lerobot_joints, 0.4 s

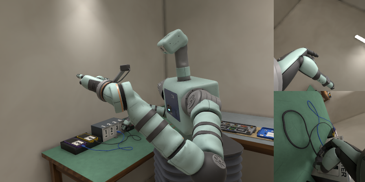R joints -26 32 37 119 91 -82 -41, 274 -489 27, 21 -27 -94, 78 63 -1, 1, tips 14 28 90, 16 45 92, 5 37 62. L joints 34 64 9 114 130 -44 66, 453 215 496, -7 -100 5, -98 6 -21, 61, tips 13 11 103, 13 -89 104, 5 -37 63. Torso joints 265. Base. Camera 431 951 566, -17 -97 -17, -98 18 -5
{"right_j1.pos": -25.6, "right_j2.pos": 31.9, "right_j3.pos": 36.6, "right_j4.pos": 119.3, "right_j5.pos": 91.3, "right_j6.pos": -82.4, "right_j7.pos": -40.9, "right_grip.pos": 1, "right_thumb_x.pos": 14.5, "right_thumb_y.pos": 27.8, "right_thumb_z.pos": 90.4, "right_index_x.pos": 15.7, "right_index_y.pos": 45.5, "right_index_z.pos": 92.1, "right_middle_x.pos": 5.3, "right_middle_y.pos": 36.6, "right_middle_z.pos": 62.2, "left_j1.pos": 33.7, "left_j2.pos": 63.9, "left_j3.pos": 8.9, "left_j4.pos": 114.2, "left_j5.pos": 130.4, "left_j6.pos": -43.7, "left_j7.pos": 66.4, "left_grip.pos": 75, "left_thumb_x.pos": 12.7, "left_thumb_y.pos": 10.6, "left_thumb_z.pos": 103.2, "left_index_x.pos": 13.1, "left_index_y.pos": -88.8, "left_index_z.pos": 103.9, "left_middle_x.pos": 4.9, "left_middle_y.pos": -36.8, "left_middle_z.pos": 62.8, "t1.pos": 265.1, "forward.pos": 0.0, "left.pos": 0.0, "turn_left.pos": 0.0}

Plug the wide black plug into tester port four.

{"right_j1.pos": -25.1, "right_j2.pos": 32.4, "right_j3.pos": 36.7, "right_j4.pos": 118.0, "right_j5.pos": 91.7, "right_j6.pos": -82.4, "right_j7.pos": -41.6, "right_grip.pos": 1, "right_thumb_x.pos": 14.7, "right_thumb_y.pos": 33.7, "right_thumb_z.pos": 90.7, "right_index_x.pos": 15.7, "right_index_y.pos": 47.7, "right_index_z.pos": 91.8, "right_middle_x.pos": 5.2, "right_middle_y.pos": 36.8, "right_middle_z.pos": 61.8, "left_j1.pos": 33.8, "left_j2.pos": 63.9, "left_j3.pos": 8.7, "left_j4.pos": 114.1, "left_j5.pos": 130.3, "left_j6.pos": -43.6, "left_j7.pos": 66.4, "left_grip.pos": 75, "left_thumb_x.pos": 12.7, "left_thumb_y.pos": 10.2, "left_thumb_z.pos": 103.3, "left_index_x.pos": 13.8, "left_index_y.pos": -89.0, "left_index_z.pos": 104.3, "left_middle_x.pos": 4.8, "left_middle_y.pos": -36.2, "left_middle_z.pos": 63.3, "t1.pos": 265.1, "forward.pos": 0.0, "left.pos": 0.0, "turn_left.pos": 0.0}
